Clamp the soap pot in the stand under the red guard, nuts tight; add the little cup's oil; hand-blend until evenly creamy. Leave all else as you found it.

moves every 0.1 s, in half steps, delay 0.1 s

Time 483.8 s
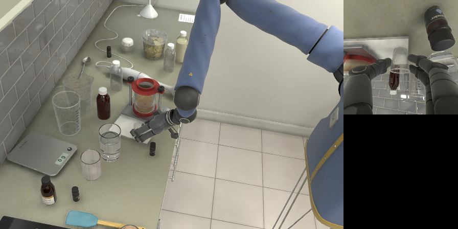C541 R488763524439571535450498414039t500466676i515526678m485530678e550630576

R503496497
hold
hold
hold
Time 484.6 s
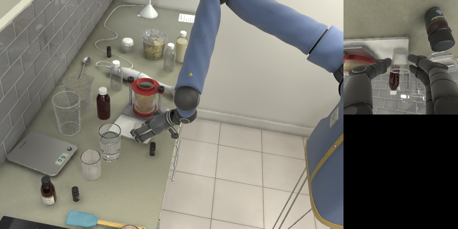C541 R488763524438571535450498414039t500466676i515526678m485529678e550631576

Rt500501500i500499500m500499500
Rt500499500i500501500m500501500
Rt500497500i500503500m500503500
Rt500496500i500504500m500504500
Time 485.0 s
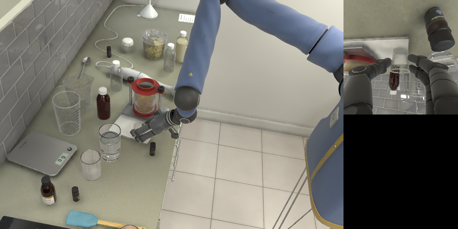C541 R488763524438571535450498414041t500465676i515527678m485530678e550631576

Rt500493500i500511500m500508500
Rt500492500i500513500m500510500
Rt500495500
Ri500506500
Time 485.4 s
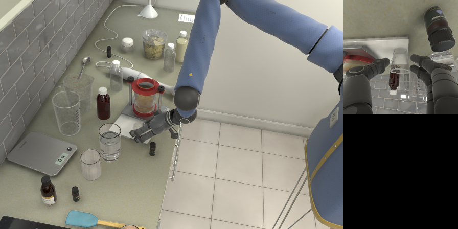C541 R488763524439571535450498414055t500459676i515536678m485537678e550631576

hold
R508490494
R520474486
R537454475
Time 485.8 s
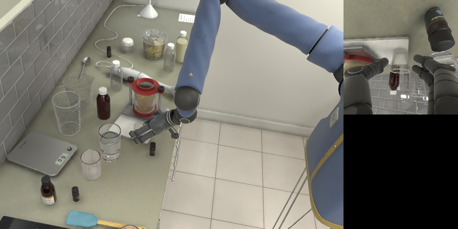C541 R488763524438571535450498414062t500457676i515542678m485542678e550630576

R554432464e500450474
R551418477499500498500e519438498
R524410511495498494500e559442560
R501410546491498489500t500498500i500502500m500502500e594452610
